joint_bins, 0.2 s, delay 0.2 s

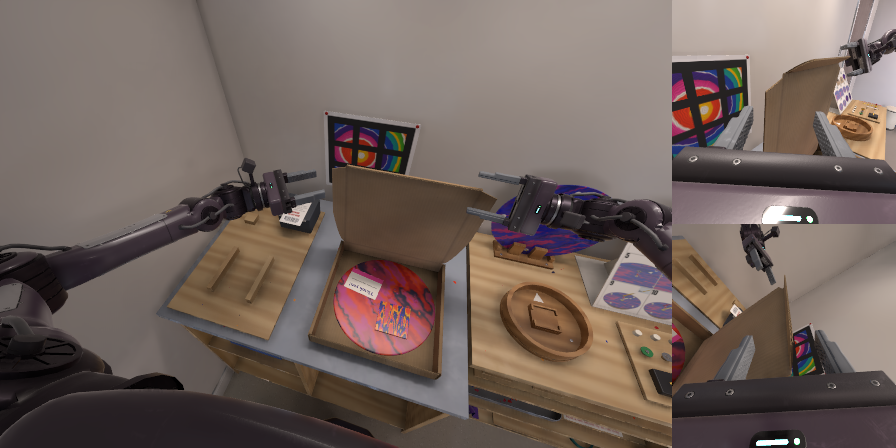R joints 63 46 -66 64 -39 59 -20, 636 -140 1180, 15 99 -8, 46 0 89, 70. L joints 31 63 -51 87 0 40 61, 612 226 1133, 58 -82 1, -82 -58 -1, 70. Torso joints 871. Base. Head 17 49. Camera 131 24 1579, 63 20 -75, 30 -95 0

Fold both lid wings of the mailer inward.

133 131 122 121 126 138 125 162 128 128 128 128 128 128 128 162 128 128 128 128 128 128
